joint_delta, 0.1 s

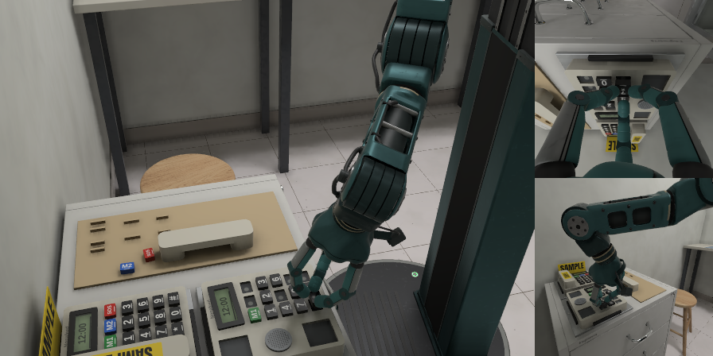R joints -66 26 54 -18 -109 -1, 313 347 72, 33 7 -94, 29 94 17, 15, tips 0 -17 153, 14 8 153, -12 7 150. Torso joints 756. Base. Camera 411 914 696, -4 -81 -58, -100 5 0

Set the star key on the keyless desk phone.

R487503480484516513485t500503499i496497498m500500500 B500500500
